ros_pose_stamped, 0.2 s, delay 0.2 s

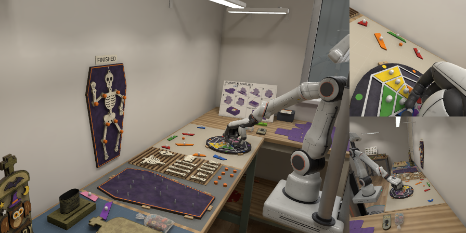R 484 -135 14, 10 5 -99, 99 -13 9, 0, tips 25 53 155, 26 81 156, 9 64 90, -14 61 80, -31 59 73. Base. Camera -105 1407 641, 52 -81 -28, -83 -56 5
pose: {position: {x: 0.4843, y: -0.1353, z: 0.0141}, orientation: {x: 0.749, y: 0.660, z: 0.054, w: 0.012}}
gripper: {position: 0.0000}
thumb: {thumb_x: 0.0249, thumb_y: 0.0531, thumb_z: 0.1546}
index: {index_x: 0.0261, index_y: 0.0806, index_z: 0.1565}
middle: {middle_x: 0.0093, middle_y: 0.0638, middle_z: 0.0899}
ring: {ring_x: -0.0141, ring_y: 0.0607, ring_z: 0.0798}
little: {little_x: -0.0313, little_y: 0.0594, little_z: 0.0727}
base: {forward: 0.0000, left: 0.0000, turn_left: 0.000}

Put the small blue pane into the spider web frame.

pose: {position: {x: 0.4831, y: -0.1351, z: 0.0049}, orientation: {x: 0.749, y: 0.660, z: 0.055, w: 0.013}}
gripper: {position: 0.0006}
thumb: {thumb_x: 0.0252, thumb_y: 0.0568, thumb_z: 0.1536}
index: {index_x: 0.0268, index_y: 0.0768, index_z: 0.1545}
middle: {middle_x: 0.0093, middle_y: 0.0638, middle_z: 0.0904}
ring: {ring_x: -0.0143, ring_y: 0.0606, ring_z: 0.0798}
little: {little_x: -0.0307, little_y: 0.0590, little_z: 0.0732}
base: {forward: 0.0000, left: -0.0001, turn_left: 0.000}
